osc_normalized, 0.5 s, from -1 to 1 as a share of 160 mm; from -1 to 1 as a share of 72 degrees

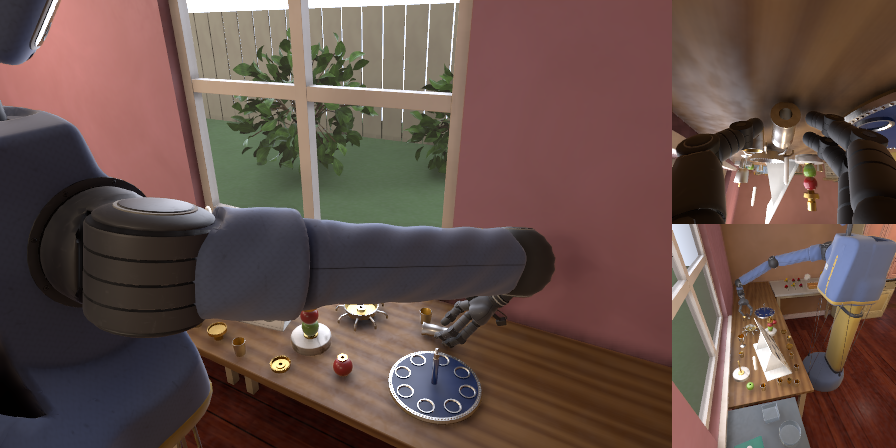R 869 -335 31, -17 65 -74, -97 -25 0, 54, tips 0 -39 177, 15 38 178, -15 37 178. Base. Camera -164 -637 898, 75 49 -44, 53 -85 -4

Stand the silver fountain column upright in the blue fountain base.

[0.000, 0.000, 0.000, 0.000, 0.000, 0.000, 0.81, 0.000, 0.088, -0.005, 0.000, -0.079, -0.005, 0.000, -0.085, -0.005, 0.000, 0.000, 0.000]
